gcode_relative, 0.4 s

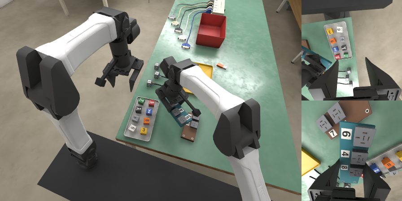R 397 43 78, 12 12 -99, -79 61 -2, 62. L 333 259 217, 1 -2 -100, -4 100 -2, 75. Camera 20 24 693, 51 19 -84, 34 -94 0

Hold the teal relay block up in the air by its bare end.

T1 G91 G1 X0.9 Y0.7 Z3.4 A-0.6 B-0.4 C29.1 S51.6
